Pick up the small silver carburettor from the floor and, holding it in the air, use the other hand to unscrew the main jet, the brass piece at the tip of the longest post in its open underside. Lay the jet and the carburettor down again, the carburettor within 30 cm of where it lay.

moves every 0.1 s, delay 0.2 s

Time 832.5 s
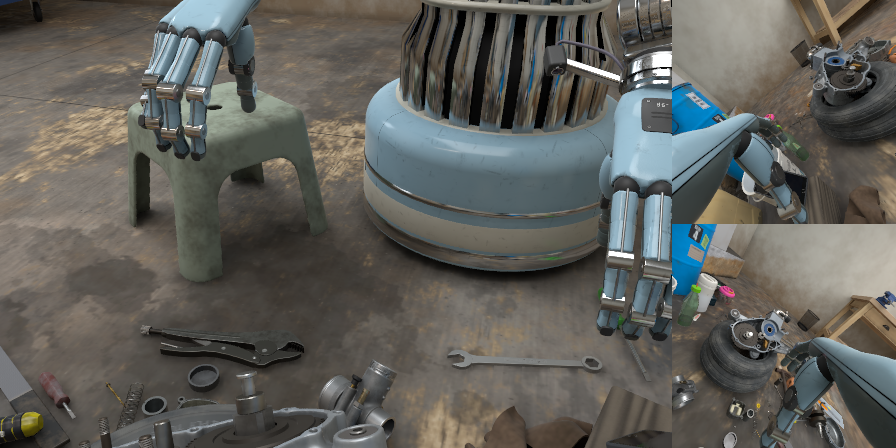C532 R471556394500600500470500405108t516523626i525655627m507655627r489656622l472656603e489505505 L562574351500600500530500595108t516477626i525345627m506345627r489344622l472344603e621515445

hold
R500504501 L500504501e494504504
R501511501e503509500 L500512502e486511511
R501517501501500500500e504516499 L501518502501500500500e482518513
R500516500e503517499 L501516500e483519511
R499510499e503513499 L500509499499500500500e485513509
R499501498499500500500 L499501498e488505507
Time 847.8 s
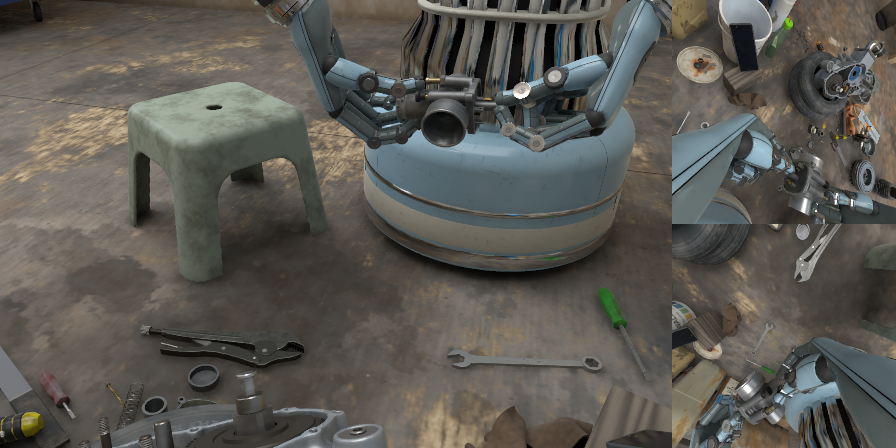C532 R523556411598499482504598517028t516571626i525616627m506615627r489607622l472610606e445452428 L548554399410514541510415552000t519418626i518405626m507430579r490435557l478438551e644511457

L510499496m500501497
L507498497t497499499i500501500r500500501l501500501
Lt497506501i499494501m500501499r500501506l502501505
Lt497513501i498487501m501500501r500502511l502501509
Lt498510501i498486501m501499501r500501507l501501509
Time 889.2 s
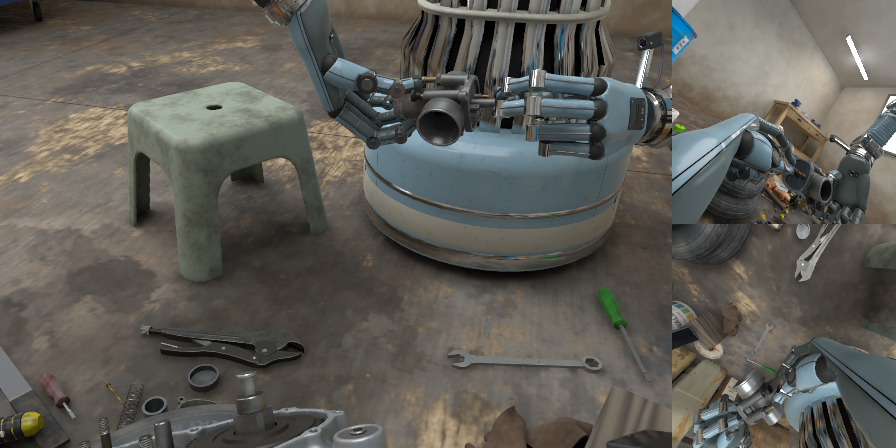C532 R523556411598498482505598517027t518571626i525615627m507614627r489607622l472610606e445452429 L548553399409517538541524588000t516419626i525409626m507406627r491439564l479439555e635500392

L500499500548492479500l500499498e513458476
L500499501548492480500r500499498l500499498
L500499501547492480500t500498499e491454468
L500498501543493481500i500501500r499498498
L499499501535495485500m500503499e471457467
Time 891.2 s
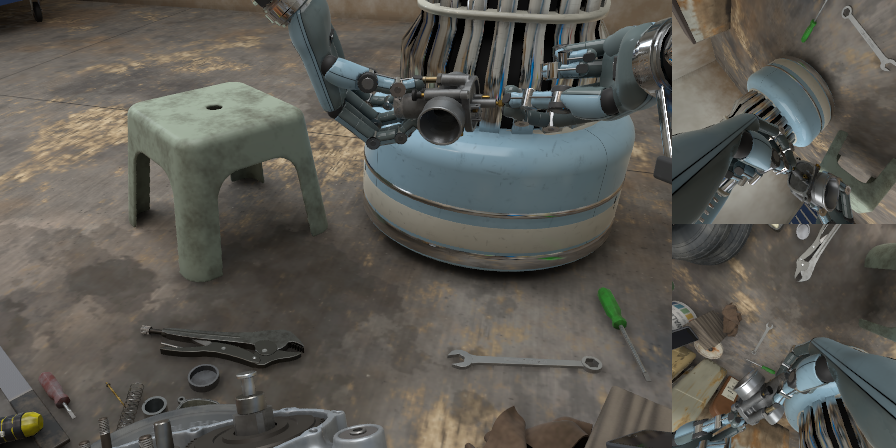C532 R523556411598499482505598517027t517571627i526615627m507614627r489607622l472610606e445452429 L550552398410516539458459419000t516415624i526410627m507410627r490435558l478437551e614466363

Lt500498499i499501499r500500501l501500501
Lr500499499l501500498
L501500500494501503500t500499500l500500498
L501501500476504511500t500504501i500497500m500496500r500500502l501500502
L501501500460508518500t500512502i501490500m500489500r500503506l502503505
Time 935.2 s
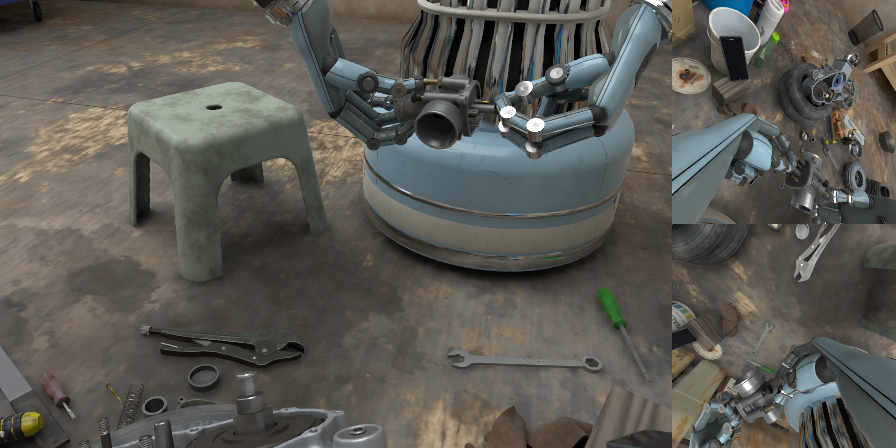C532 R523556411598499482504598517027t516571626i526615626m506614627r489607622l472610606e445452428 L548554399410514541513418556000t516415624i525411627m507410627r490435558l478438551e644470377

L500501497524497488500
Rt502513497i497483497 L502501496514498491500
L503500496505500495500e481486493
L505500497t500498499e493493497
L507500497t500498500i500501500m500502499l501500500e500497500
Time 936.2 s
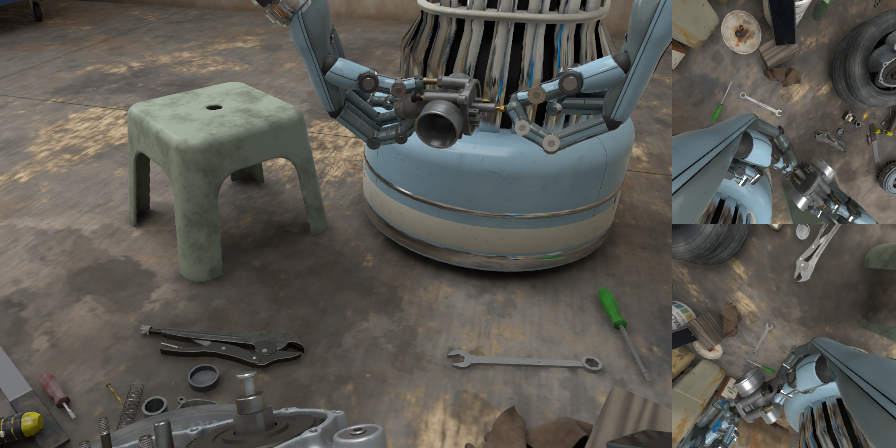C532 R523556411598499482504598517027t517571627i525615626m506614627r489607622l472610606e445452428 L551553397410514541489401510000t517415624i526408628m507408627r490436559l478438552e624447362

Lt500501500r500500506l501500505
Lt500498499i499503499m500502499r500500501l501500501
L499500500492502504500r500500499l501499499
L499502500475507514500t500503501i500498499m500496499r500500499l501500500
L499502500461510523500t501507501i501490500m500489500r500500502l501500502
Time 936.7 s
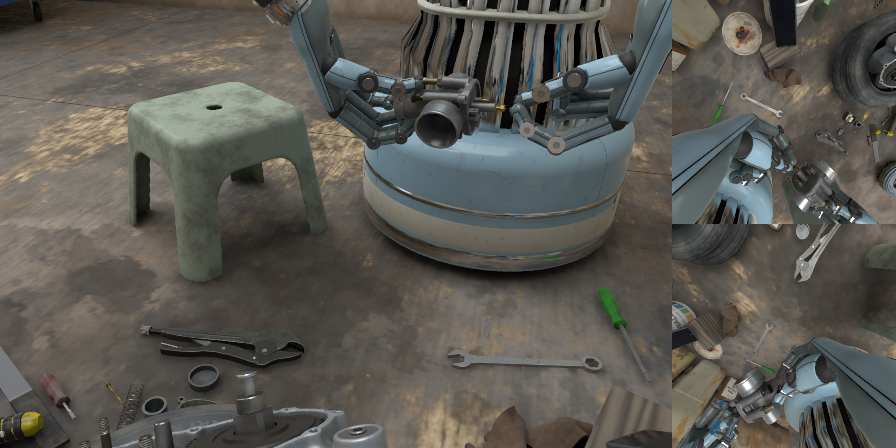C532 R523556411598499482504598517027t517571627i525615626m506614627r489607622l472610606e445452429 L552553397410514542489401510000t517414624i526406628m507407627r490437569l479440561e625447362

L499500500454509525500t500513502i501488500m500487501r500500503l500500502e534553527
L499499500453506525500t499513502i500491500m500490501l500500502e526556531
L499499500453505526500r500500502
L500501501453505526500t500503501m500499500l501500501
L499500502453506526500e489553528
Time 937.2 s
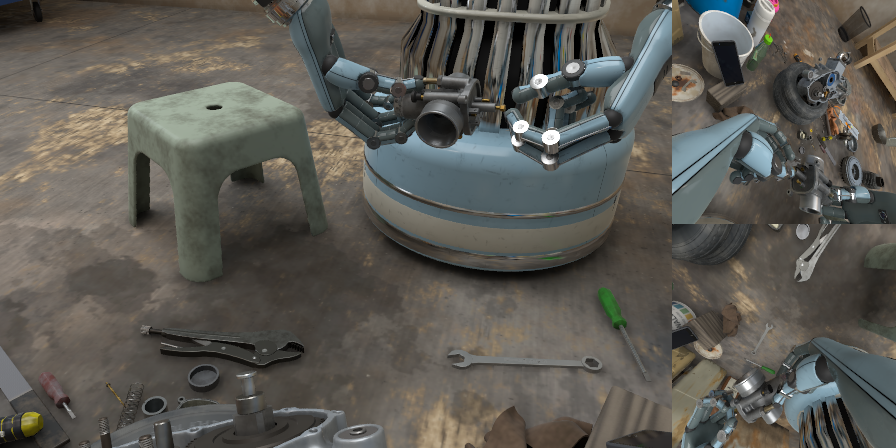C532 R523556411598499482504598517027t517571627i525615626m506614627r489607622l472610606e445452429 L551553396412513547527433569014t517425626i526395628m507395628r491437570l479440562e639469373

L499500502454506525500
L499500502454506525500e471548526
L499501503456505525500
L498500502460505522500
L498500501464504519500e466534530
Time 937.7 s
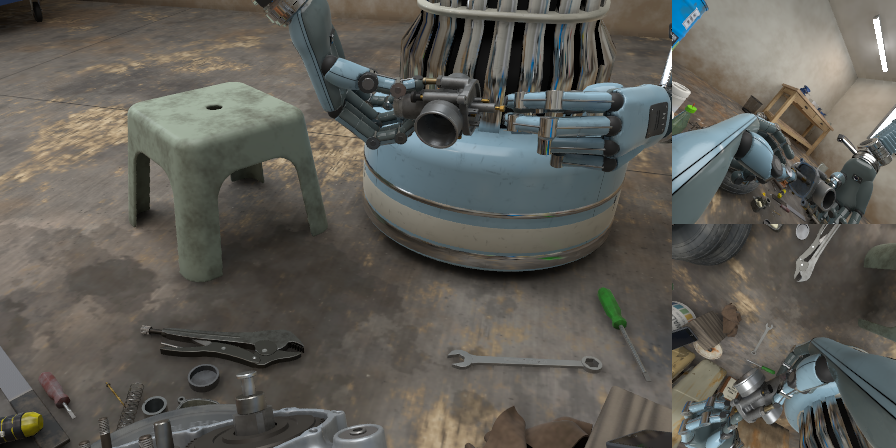C532 R523556411598499482504598517027t517571627i525615626m506614627r489607622l472610606e445452429 L551554396412512546548526584018t517429627i526394628m507393628r491437572l479440563e633496388

L495501502475503514500
L492502506489501506500t500499500i500502500m500502500e485514516
L492501505t500493500i500506500m500506500e498505507
hold
Lt500496499i500506499m500506499
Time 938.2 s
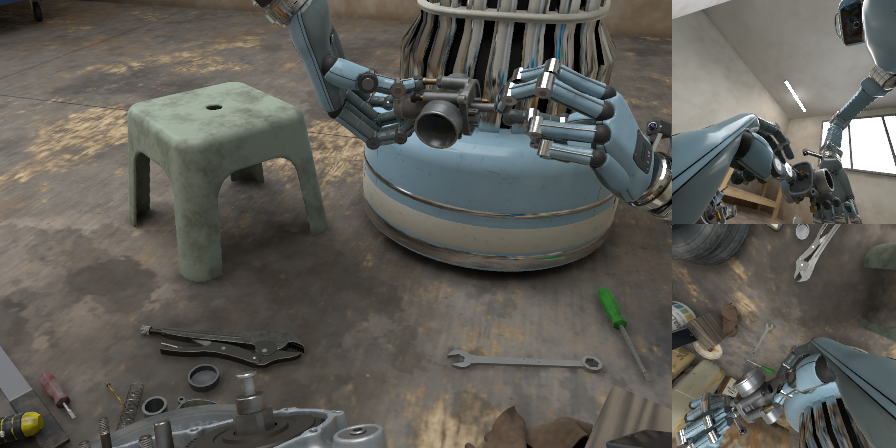C532 R523556411598499482504598517027t517571627i525615626m506614627r489607622l472610606e445452429 L549554397412511546537576552018t517428627i526394628m507393628r491437572l480440563e617511400

Li500506499m500506499
Lt500494498i500506500m500505500
Lt500501500i499505500m500505500
Lt500504500
Lt500508502i499501500m500500499r500500499
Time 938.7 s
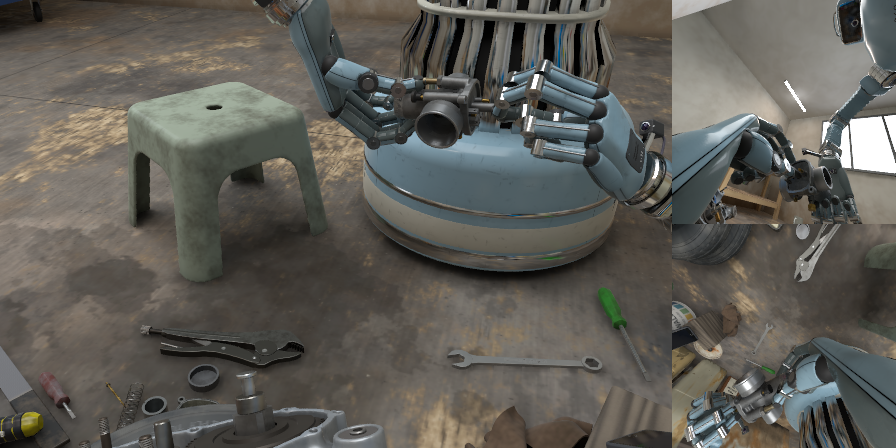C532 R523556411598499482504598517027t517571627i525615626m506614627r489607622l472610606e445452429 L548554398412511546537577552001t517421626i526404627m507404627r491437572l480440563e618512401

Lt500500499i499504500m500504499r500500497l501500497
Lt500497498i499505499r500501496l501500496
Lr500500496
Lr500500496l501500496
Lr499500496
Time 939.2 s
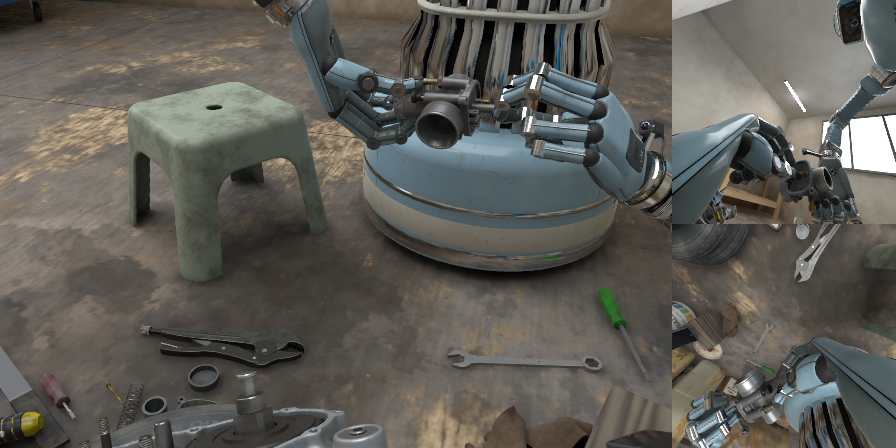C532 R523556411598499482504598517027t517571627i525615626m506614627r489607622l472610606e445452428 L548554398412511545537577552000t517423626i525409627m507408627r491437569l480440560e618512401

Lr499500496l501500497
Lr499500496l500500497
L500500500509499495500r500500496l500500497
L500500500524497487500r500500496l500500497
L501500500534496482500r500499497l500499497e542473480
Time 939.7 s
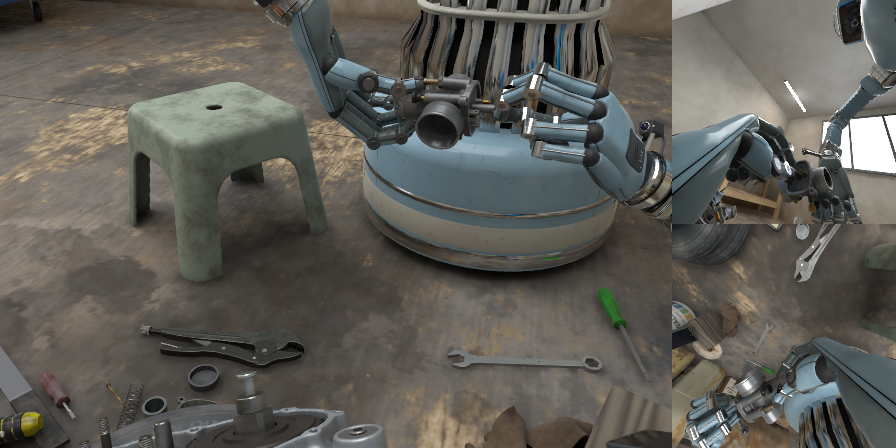C532 R523556411598499482504598517027t517571627i525615626m506614627r489607622l472610606e445452428 L548554398412511546537577552000t517423625i525409627m507409627r491438563l479439555e618512401

L501500500540495479500
Rt499513496m501489496 L501500499544494477500r499498499l500499498e538462479
L501500500545494476500i500501500r499498499
L501501500545494476500r499498499e526457479
L502501501546494476500
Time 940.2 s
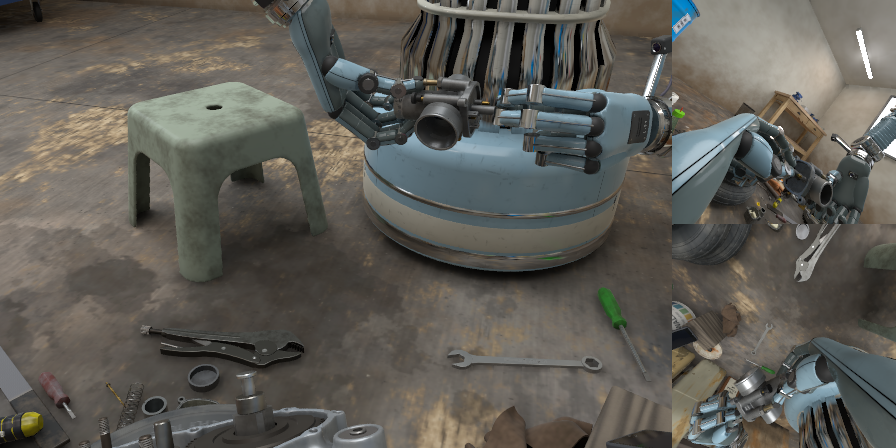C532 R523556411598499482504598517027t517571626i525615626m506614627r489607622l472610606e445452428 L548554397412511545547516587000t516423625i525411626m507408627r491437559l478438551e638497391

L502500501546495476500e508454474
L501499502545496477500
L500500502544496477500e478452463
L500499503541496478500
L499498502538496480500e451451463
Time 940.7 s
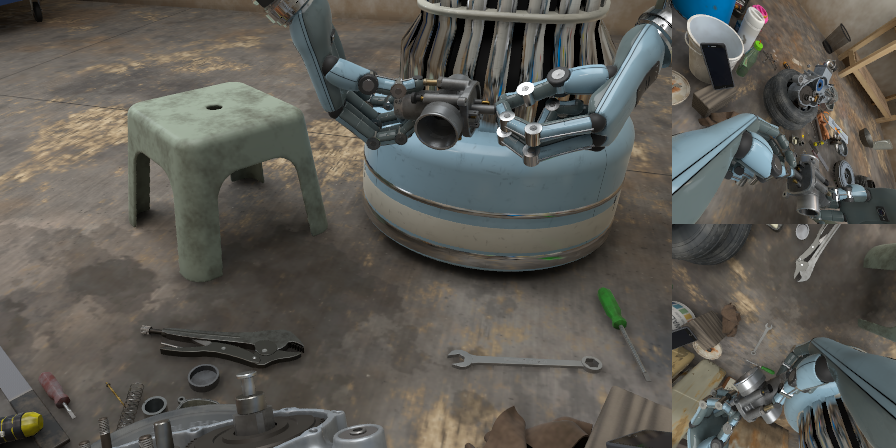C532 R523556411598499482504598517028t516571626i525616626m506614627r489607622l472610606e445452428 L548555397411511545524428565000t517423625i525411627m507409627r490435558l478438551e645473379

L499499501539496480500
L500500499541495477500
L501500498543495475500
L500500498544496475500
Rt501514497 L500501499545496475500
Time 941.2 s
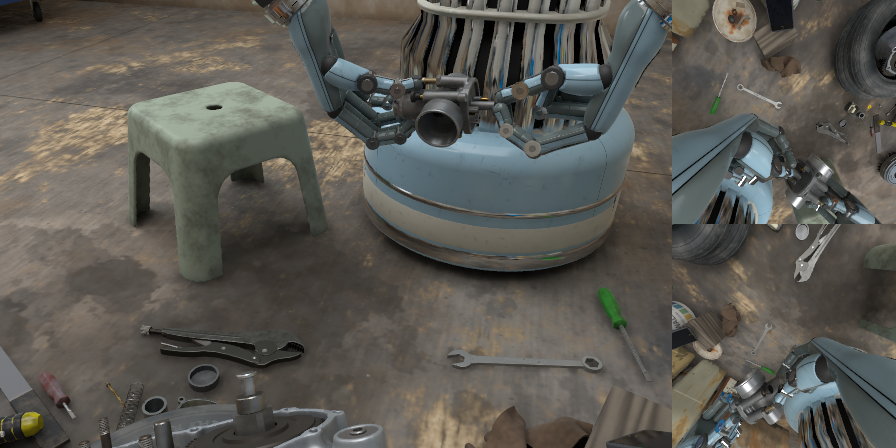C532 R523556411598499482504598517028t515571626i525616627m506615627r489607622l472610606e445452428 L548554399411509545486401494000t517423625i525411626m507409627r490435558l478438551e620449361

L500501500545496475500
L501500499533497482500e494546509
L502500498514498492500
L504501498e507509504
L505500497500500501500e509505503
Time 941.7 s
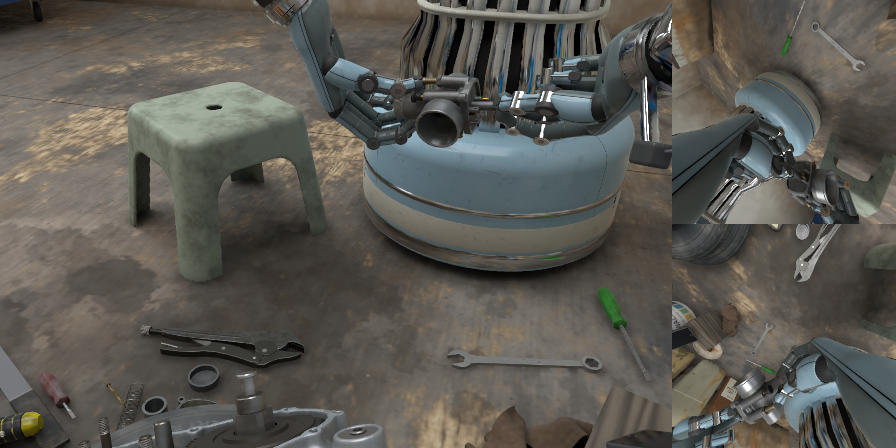C532 R523556411598499482504598517027t515571626i525616627m507615627r489607622l472610606e445452428 L548554398412512546455448427000t517423625i525411627m507409627r490435558l478438551e609463362

L507500496e510504502
L508500496e510502502
L506499497e507500502
Rt502513497 Le503500501
hold
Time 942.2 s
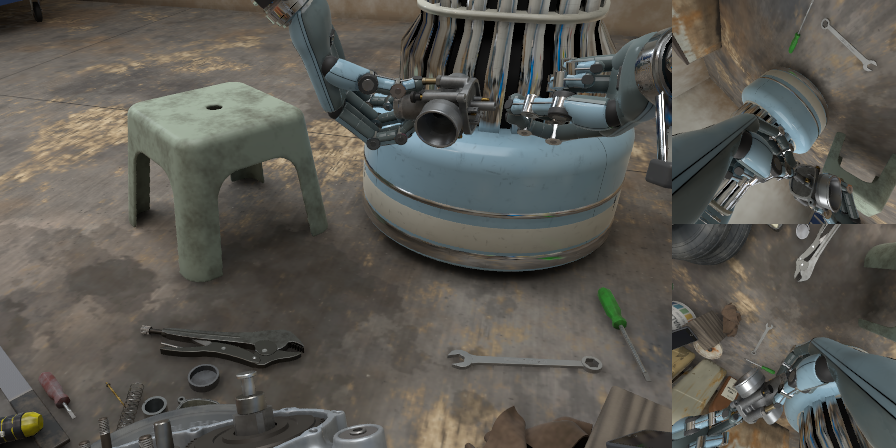C532 R523556411598499482504598517027t515571626i525616627m507614627r489607622l472610606e445452429 L551554397412511546455450426000t517423625i525411627m507409627r490435558l478438551e613466363

hold
L501499500
L503499499
L506500497499501500500e506501501
L509504496496503500500e508503502
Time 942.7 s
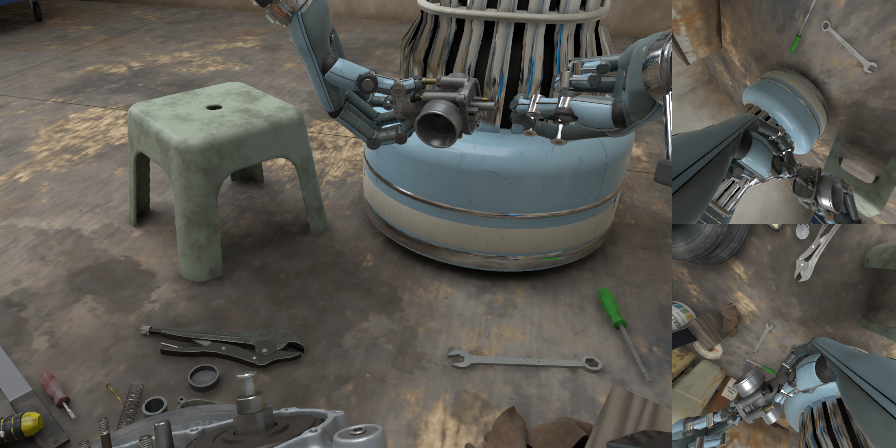C532 R523556411598499482504598517027t516571626i525616627m507614627r489607622l472610606e445452429 L552554396412511546455450426000t517423625i525411627m507409627r490435558l478438551e614466363

L511508497494505500500e507503503
Re498501504 L507505498e504502502
Re496504508 L502502500e502501500
Re495505511
Re495506513
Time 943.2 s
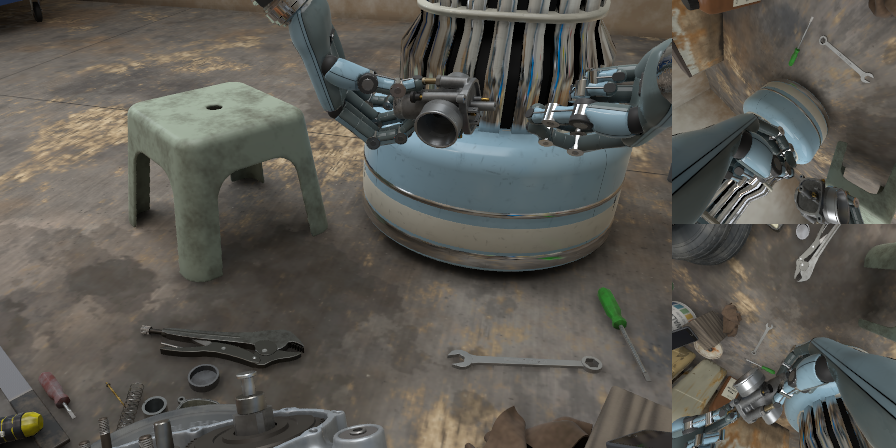C532 R523556411598499482504598517027t517571626i525616627m507614627r489607622l472610606e445452429 L556556395414514549452446431000t517423625i525411627m507409627r490435558l478438551e617467364

Re495506514 L500499500
Re495507514
Re495507514
Re495508516
Re496509517
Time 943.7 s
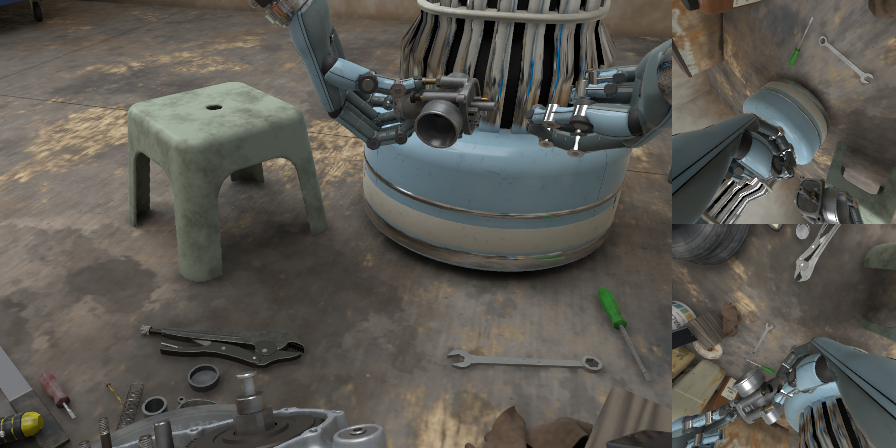C532 R523556411598499482504598517027t517571626i525616627m507614627r489607622l472610606e442455435 L556556395414514549452446431000t517423625i525411627m507409627r490435558l478438551e617467364

Re496509517
Re496511518
Re497512520
Re498513521
Re498513521
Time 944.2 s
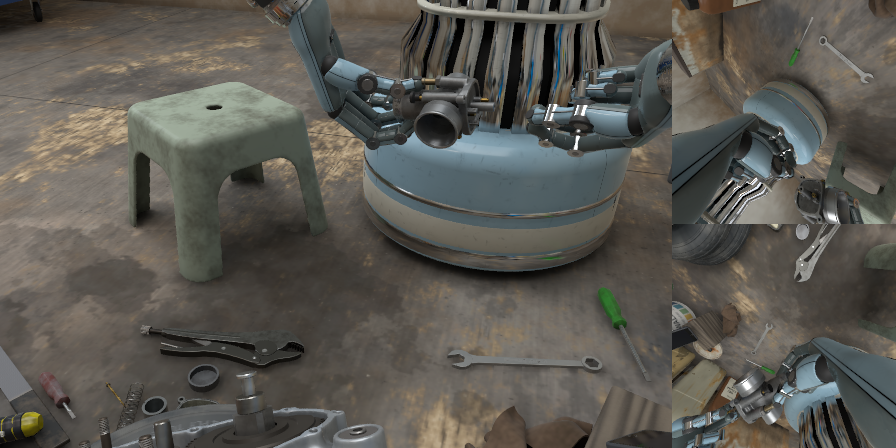C532 R523556411598499482504598517027t517571626i525616627m507614627r489607622l472610606e440460443 L556556395414514549452446431000t517423625i525411627m507409627r490435558l478438551e617467364

Re499515521
Re500515522
R501500500500501499500e501514518 L502505500496503500500e500501501
R501502499501503500500e502510511 L506515501490509500500e501505502
R500506498503506501500e502507504 L508523503486513500500e497505501
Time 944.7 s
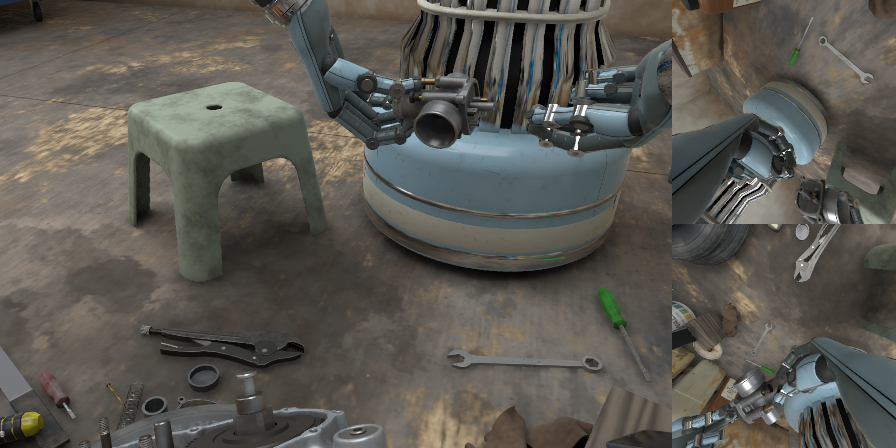C532 R523556411598499482504598517027t517571626i525616627m507614627r489607622l472610606e439467454 L556556395414514549452446431000t517423625i525411627m507409627r490435558l478438551e617467364

R500510497505510502500 L507526504483515499500e490501499
R500515496507513503500 L506527504482516499500e485498497
R500517495509516503500 L506527505482516500500e482498496
R500519495511517504500 L506528505482516499500
R500519494511517505500 L506527505482516499500
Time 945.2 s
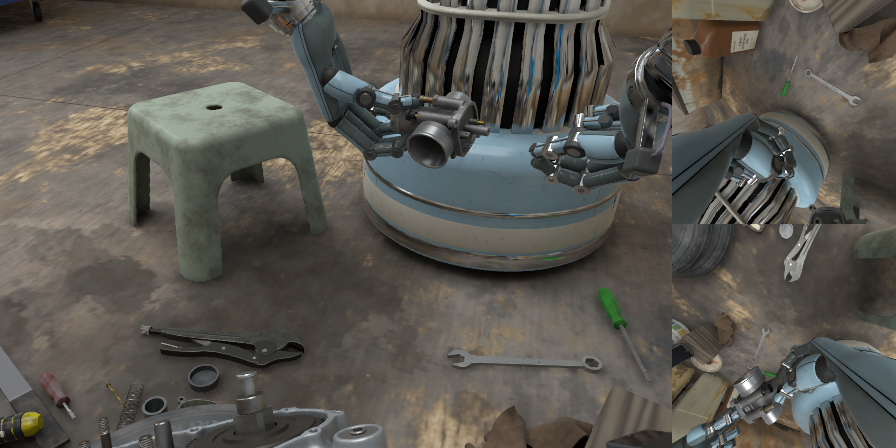C532 R523561409595504468504597525027t517571626i525616627m507614627r489607622l472610606e441471455 L560569397428529563438432460000t517423625i525411627m507409627r490435558l478438551e614469364

R499519493510517505500 L506527505482516499500
R500519494510518504500 L506527506482516499500e473504501
R500519494510518504500 L506527506482516500500e478510504
R500519494511517504500 L506527507482515500500e485518508
R500519493511517504500 L506527508481515499500e491525512
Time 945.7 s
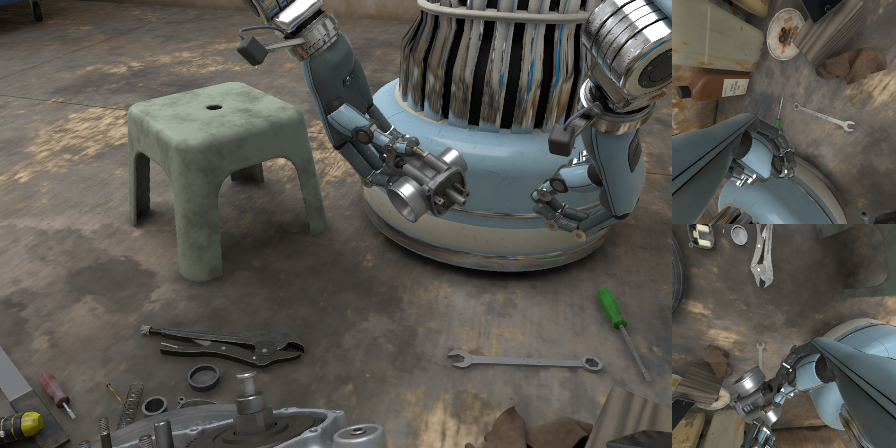C532 R522573404579520442507591542027t517571626i525616627m507614627r489607622l472610606e444476450 L565585400449551569432426504000t517423625i525411627m507409627r490435558l478438551e601469363

R501519493511518505500 L506528507481516499500e497531516
R501519493511518505500 L506528507482516500500e502536520
R501519493510517504500 L506528507481515500500e505539524
R500519492510517504500 L506528507481515500500e507541528
R501518491511518505500 L507529508481515500500e509542533
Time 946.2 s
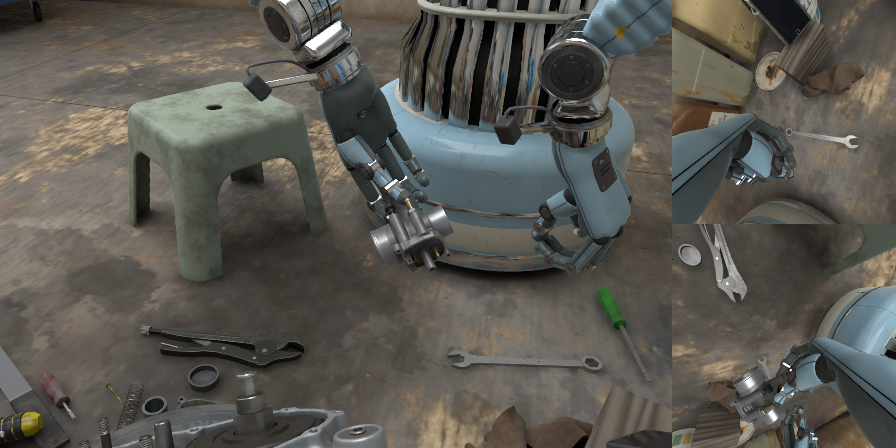C532 R521584400557538428515582555027t517571626i525616627m507614627r489607622l472610606e450486448 L568600403467571562439433543000t517423625i525411627m507409627r490435558l478438551e597483370

R501518492511518505500 L507529508482514500500e510540537
R501519492510517505500 L506529507484513500500e510537539
R501519492510517504500 L506528505487510500500e511532539
R501519490510517504500 L505528504490507500500e511528538
R501519490510517505500 L505528501494503499500e508523535
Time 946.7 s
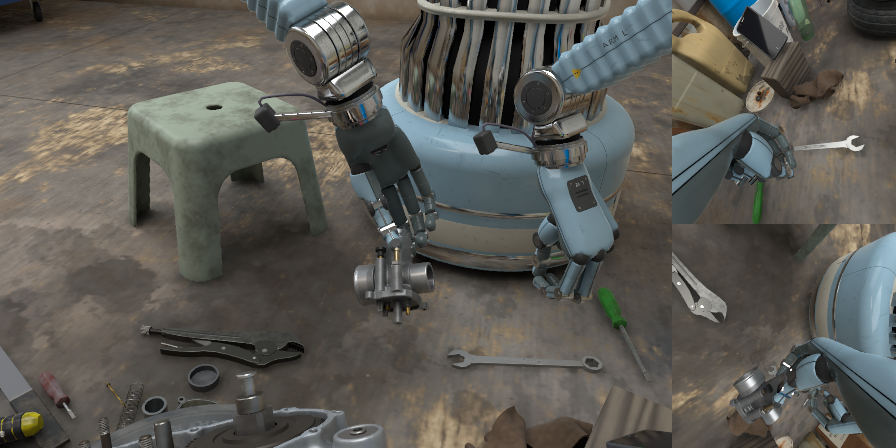C532 R520597395525560424529570565027t517571626i525615627m507614627r489607622l472610606e459495443 L572618407483589542459455579000t517423625i525411627m507409627r490435558l478438551e601504388

R501519491510517505500 L504529500497501499500e504519532
R501517491510516504500 L503526499e500515530
R501516491509515504500 L503523500e498512528
R500512493507512504500 L503517499e497509522
R500508496504507503500 L503511500
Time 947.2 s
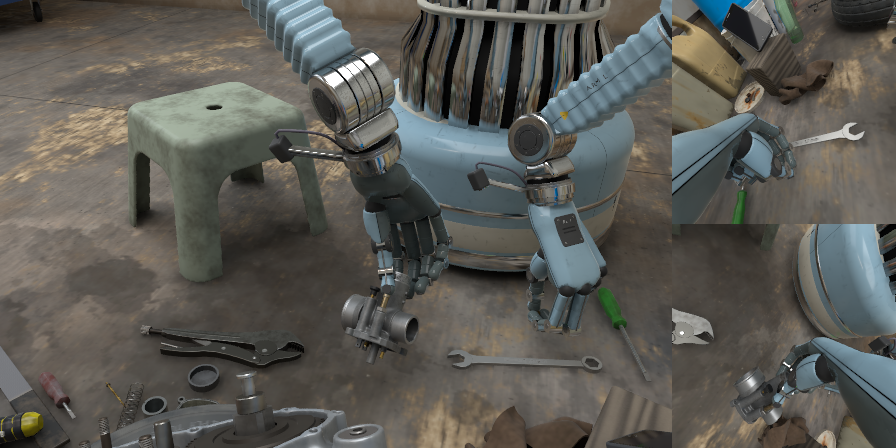C532 R519608390497575434545560566027t517571626i525615627m507614627r489607622l472610606e471503436 L573633407486593535465462586000t517423625i525411627m507409627r490435558l478438551e604516406

R500503498502504501500 L502506500
L501502500
hold
R500499500499500501500
hold
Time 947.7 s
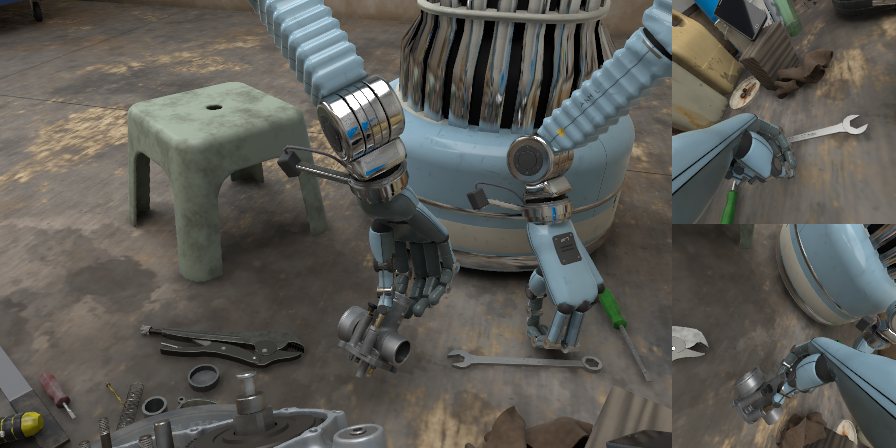C532 R519613388486580442552556564027t517571626i525615627m507614627r489607622l472610606e478505433 L574639407486593535465463586000t517423625i525411627m507409627r490435558l478438551e602518413

hold
L500501500
L500503500
L500503500
L500503500
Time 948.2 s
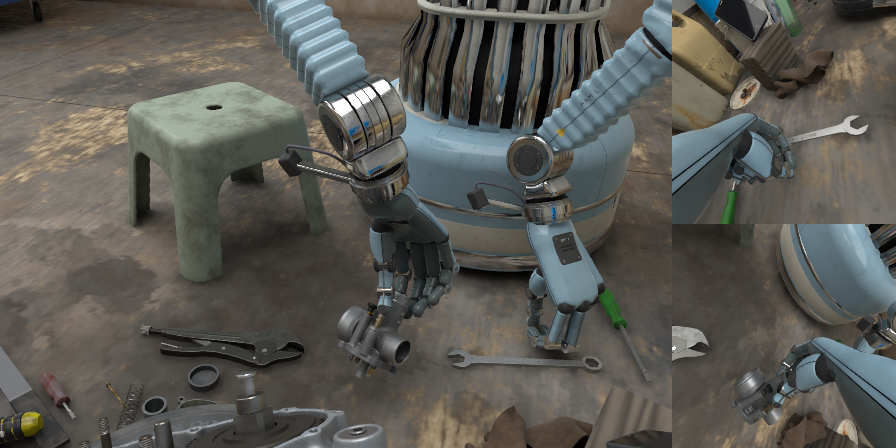C532 R519613388485579441552557564027t517571626i525615627m507614627r489607622l472610606e478505433 L574639407486593534465463586000t517423625i525411627m507409627r490435558l478438551e602518413

L500504500
L500504500
L500504500
L500499501
hold
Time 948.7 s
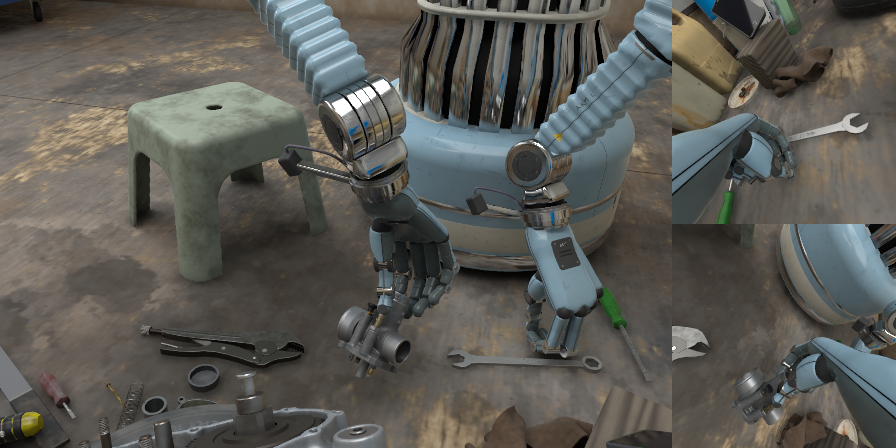C532 R519613388485579441552557564027t517571626i525615627m507614627r489607622l472610606e478505433 L574641407486593534465463586000t517423625i525411627m507411626r490435558l478438551e600519415

hold
hold
L500500500
hold
Li500499500m500499500r500500501l501500501
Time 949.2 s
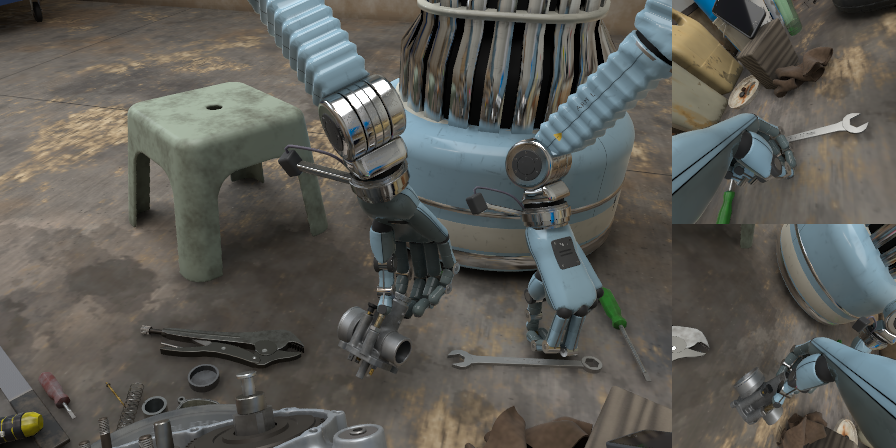C532 R519613388485579441552557564027t517571626i525615627m507614627r489607622l472610606e478505433 L574641407486593534465463586000t517423625i525411627m507410626r490435558l478438551e601519415

Lt500501501i501494501m500493501r500502504l501500503
Lt500503501i502488500m500488501r500500507l501500506
Lt500504501i500488500m501487501r500501508l501501506
Li500489500m500487502r500500505
Li499493500m500488502l501500502
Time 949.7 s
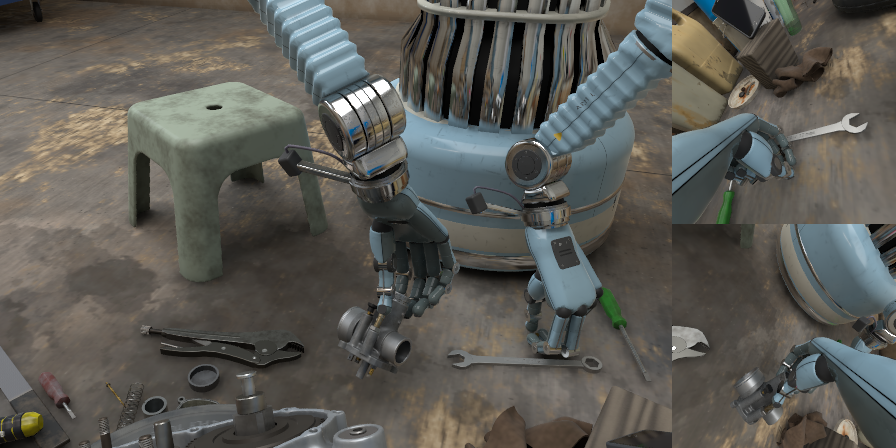C532 R519613388485579441552557564027t517571626i525615627m507614627r489607622l472610606e478505433 L574641407486593534465463586002t517424626i526404627m507406626r490437562l478438554e601519415

L501500499t500504503i499489500m500483502r500500503l501500502
R500501500 L501499499t499507501i499490499m500483501l501500502
R500503500 L503493498i499492500m500486501r500500503l501500502
R500505500 L504485497t500505499m500491501r500500503l501500502e520495486
R500508500 L506474496t500500499i500500501m500498500e529491479
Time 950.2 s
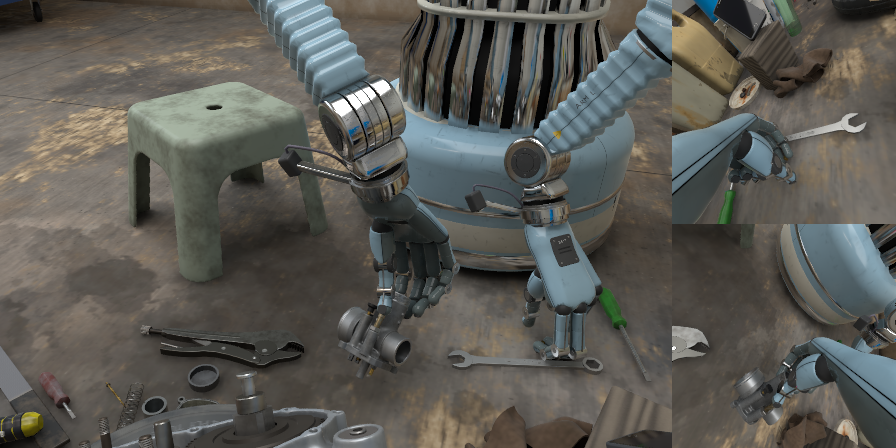C532 R519613388485579441552557564027t517571626i525615627m507614627r489607622l472610606e478505433 L574640407486593534465463586025t516430628i525388627m507389627r490437569l479439560e601519415

R500511500 L509464494t501497498i501504500m500506500l501500502
R500512501 L512458492t501497498i501505500m500508500
R501512501 L513455492m500507500e531478471
R500511500500500501500 L512456492e527477473
R499508500 L512458493i500501500e525477477
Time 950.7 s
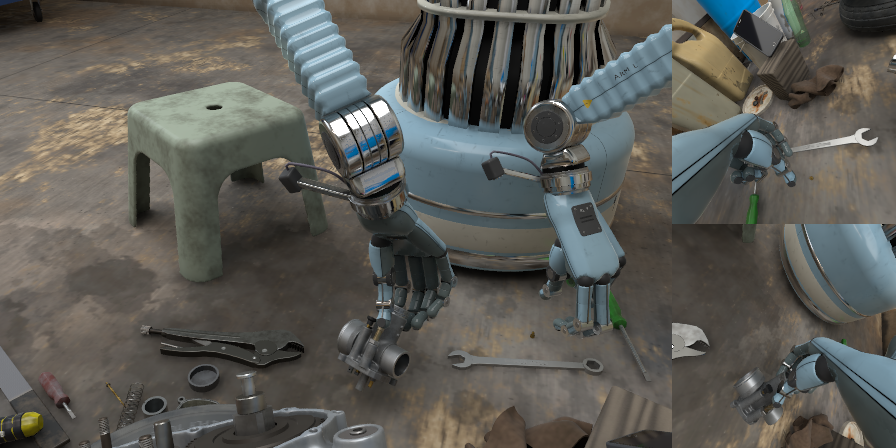C532 R519619388486580441552557564027t517571626i525615627m507614627r489607622l472610606e483508432 L578625405486593534464463586029t516432627i525388627m507386627r491437572l480439563e616513403

R500506500 L511465494e520481482
R500504500 L507476496e513486488
R501502500 L504487498
L502494499
hold
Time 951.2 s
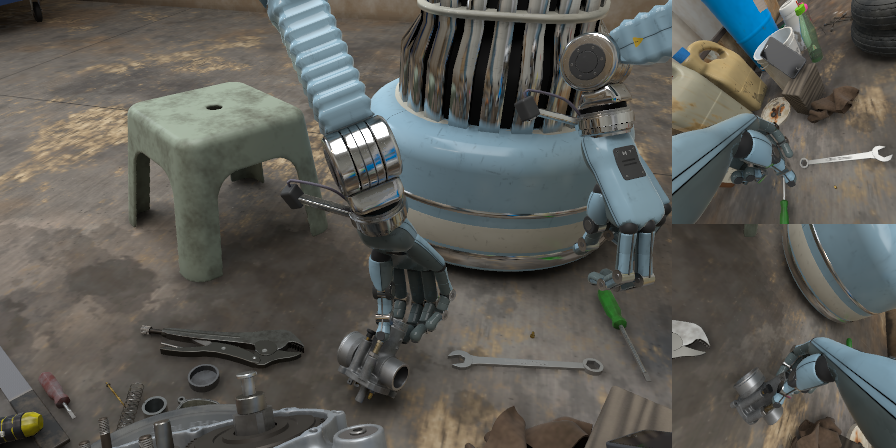C532 R519624388485580441551557564027t517571626i525615627m507614627r489607622l472610606e488510432 L584605402486593534465463586026t516433627i526390627m507389627r491437572l480439563e628503392

hold
hold
R499500500
R500501500m500489495
R500502500
R500503500
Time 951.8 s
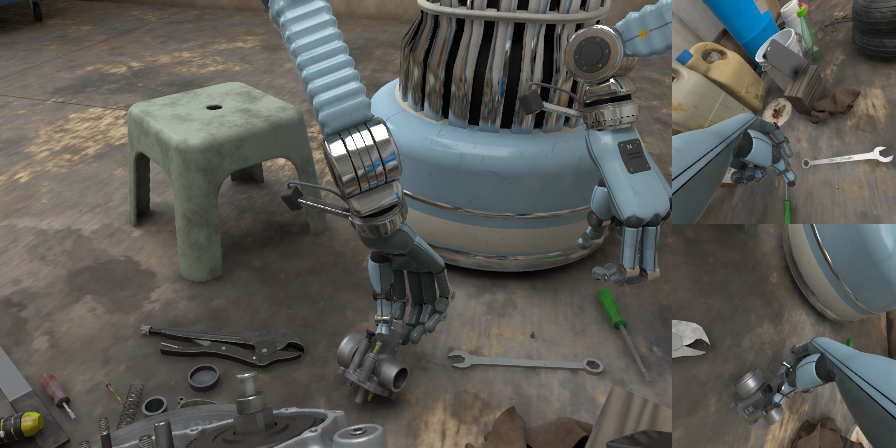C532 R518624388485580441551557564027t517571626i525615627m507614627r489607622l472610606e489510432 L584604401486593534465463586026t516433627i526390627m507389627r491437572l480439563e628502391

R500503500
R501503500
R500503500
R500503500
R500503500
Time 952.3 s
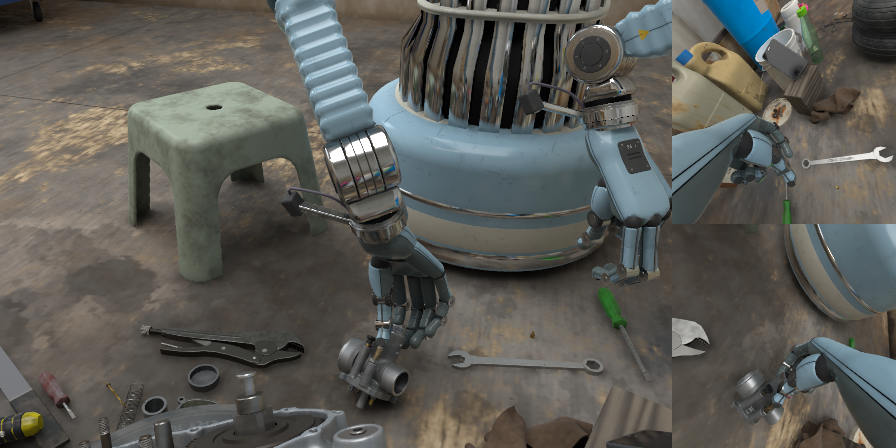C532 R519626388485580441551557564027t517571626i525615627m507614626r489607622l472610606e491510431 L584604401486593534465463586026t516433627i526390627m507389627r491437572l480439563e628502391

R499498500
hold
R500499500
hold
hold
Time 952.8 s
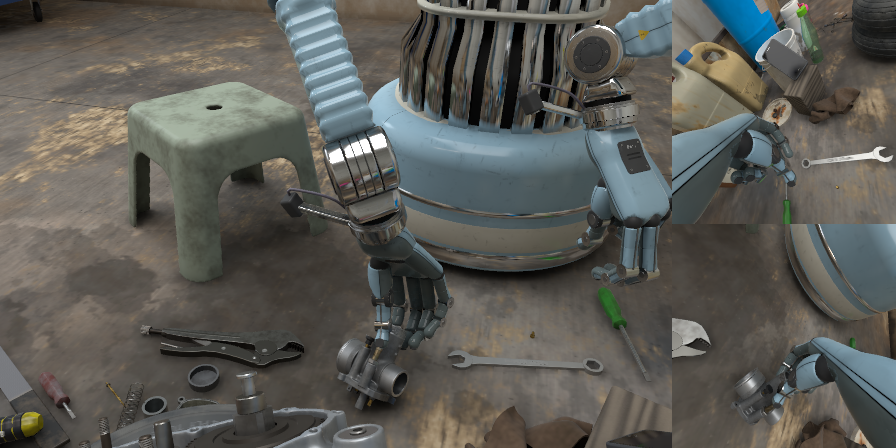C532 R518626388485580441551557564027t516571626i525615627m507614626r489607622l472610606e492510431 L584604401486593534465463586026t516433627i526390627m507389627r491437572l480439563e628502391

hold
Rt501508499i499490499m500493498
Rt500501500i500498500m500499500
Rt500498500i500502500m500502500r500502500l500502500
R500500500t500497500i500504500m500504500r500504500l500504500
Rt500490501i499507500m500507500r500512500l500512500
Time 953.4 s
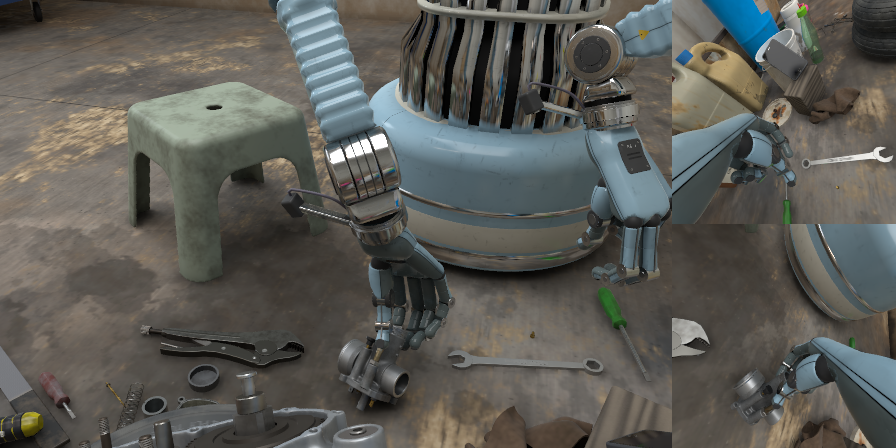C532 R519626388485580441551557564030t516569627i526616627m506615627r489607622l472610606e492510431 L584604401486593534465463586026t516433627i526390627m507389627r491437572l480439563e628502391

Rt500483501i499513500m500513500r500515501l501514499
Rt500484501i500507500m500510500r500514500
Rt500493500i500501500m500502500l500507500
R500499501t500496500i500500501m500501500r500506499l500507501
R502497502i500501500
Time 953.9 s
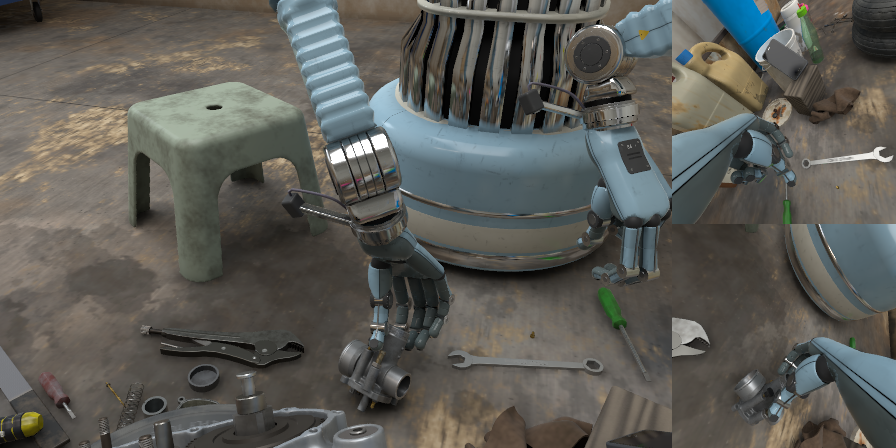C532 R519626388485579441551557564060t516552628i525628627m506628627r489625623l473625605e492510431 L584604401486593534465463586026t516433627i526390627m507389627r491437572l480439563e628502391

R504494505t500498500
R506490508
R508486511m500500501
R510482513
R510478515
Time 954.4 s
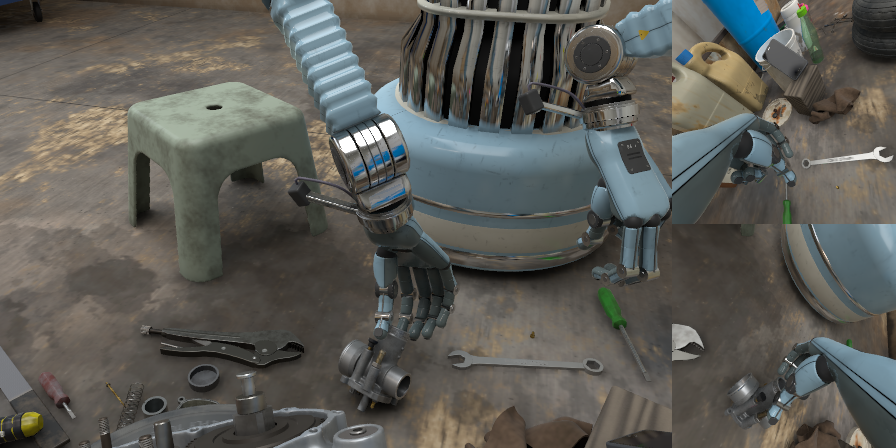C532 R521623391485579441551557564062t516550628i525628627m507628627r489629622l473632607e488510433 L584604401486593534465463586026t516433627i526390627m507389627r491437572l480439563e628502391

R509471514
R508465514
R507463513
R505467511
R503477508
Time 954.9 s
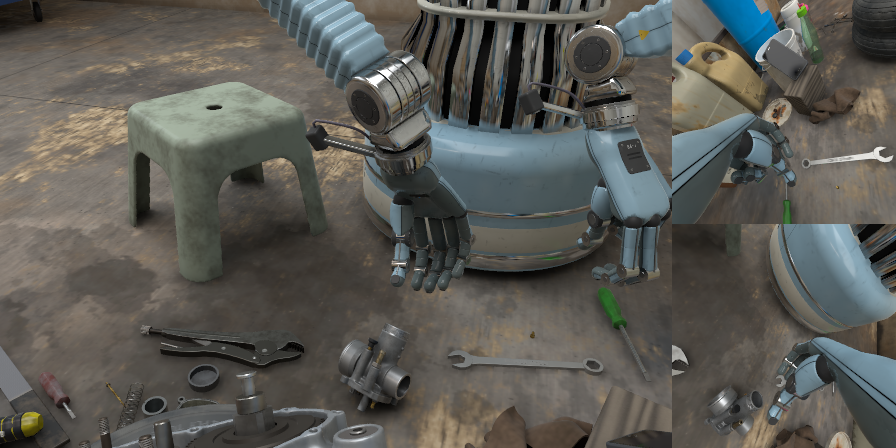C532 R525610398485579441551557564062t516550628i525628627m507628628r489629622l473632607e474505437 L584604401486593534465463586026t516433627i526390627m507389627r491437572l480439563e628502391

R502487504
R501494501
hold
hold
hold
